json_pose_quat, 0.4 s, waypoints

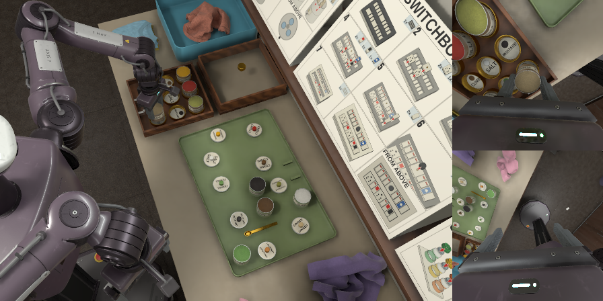R 334 -80 491, 0 0 -100, -48 -88 0, 110. L 173 560 75, 0 0 -100, -30 -95 0, 51. Base. Camera 503 -262 1327, -5 48 -87, 99 12 1
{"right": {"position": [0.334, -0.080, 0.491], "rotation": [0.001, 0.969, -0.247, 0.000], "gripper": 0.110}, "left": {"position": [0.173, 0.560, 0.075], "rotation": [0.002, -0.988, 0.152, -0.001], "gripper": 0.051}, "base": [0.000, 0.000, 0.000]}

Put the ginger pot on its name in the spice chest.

{"left": {"position": [0.173, 0.560, 0.057], "gripper": 0.041}}
